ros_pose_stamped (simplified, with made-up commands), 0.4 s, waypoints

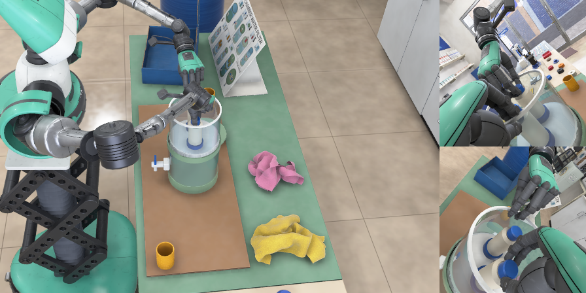R 460 -32 325, 1 0 -100, 18 98 0, 21, tips 15 29 124, 24 65 125, 7 65 125, -10 41 57, -22 41 52. L 445 91 327, 8 -47 -88, -16 87 -47, 0, tips 15 -41 123, 24 -52 126, 6 -53 125, -10 -43 56, -22 -42 51. Base. Camera 347 -1291 1536, 11 68 -72, 99 -10 5
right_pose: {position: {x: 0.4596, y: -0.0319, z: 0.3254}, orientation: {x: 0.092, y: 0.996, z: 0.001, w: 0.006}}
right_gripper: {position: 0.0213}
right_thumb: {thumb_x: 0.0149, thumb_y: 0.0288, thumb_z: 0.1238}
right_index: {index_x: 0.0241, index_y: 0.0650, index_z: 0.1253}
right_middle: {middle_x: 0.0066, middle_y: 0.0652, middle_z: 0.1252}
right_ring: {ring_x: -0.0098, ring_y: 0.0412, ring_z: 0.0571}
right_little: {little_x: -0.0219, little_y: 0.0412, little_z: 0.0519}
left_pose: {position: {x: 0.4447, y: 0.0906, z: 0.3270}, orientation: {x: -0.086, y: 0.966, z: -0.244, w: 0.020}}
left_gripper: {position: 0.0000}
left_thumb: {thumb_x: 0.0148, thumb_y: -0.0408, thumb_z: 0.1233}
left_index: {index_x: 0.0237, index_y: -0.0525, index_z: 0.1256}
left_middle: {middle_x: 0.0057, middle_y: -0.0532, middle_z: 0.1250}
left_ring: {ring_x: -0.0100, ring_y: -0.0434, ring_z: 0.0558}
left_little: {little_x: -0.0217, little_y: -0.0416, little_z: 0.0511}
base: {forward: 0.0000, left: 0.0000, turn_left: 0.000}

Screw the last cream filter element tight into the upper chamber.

right_pose: {position: {x: 0.4580, y: -0.0276, z: 0.3288}, orientation: {x: 0.360, y: 0.933, z: 0.007, w: 0.006}}
right_gripper: {position: 0.0059}
right_thumb: {thumb_x: 0.0199, thumb_y: 0.0538, thumb_z: 0.1148}
right_index: {index_x: 0.0211, index_y: 0.0510, index_z: 0.1203}
right_middle: {middle_x: 0.0056, middle_y: 0.0522, middle_z: 0.1192}
right_ring: {ring_x: -0.0098, ring_y: 0.0422, ring_z: 0.0561}
right_little: {little_x: -0.0215, little_y: 0.0411, little_z: 0.0518}
left_pose: {position: {x: 0.4445, y: 0.0913, z: 0.3268}, orientation: {x: -0.085, y: 0.965, z: -0.247, w: 0.021}}
left_thumb: {thumb_x: 0.0194, thumb_y: -0.0759, thumb_z: 0.1034}
left_index: {index_x: 0.0181, index_y: -0.0316, index_z: 0.1150}
left_middle: {middle_x: 0.0044, middle_y: -0.0320, middle_z: 0.1111}
left_ring: {ring_x: -0.0102, ring_y: -0.0437, ring_z: 0.0555}
left_little: {little_x: -0.0210, little_y: -0.0407, little_z: 0.0519}
base: {forward: 0.0001, left: 0.0001, turn_left: 0.000}
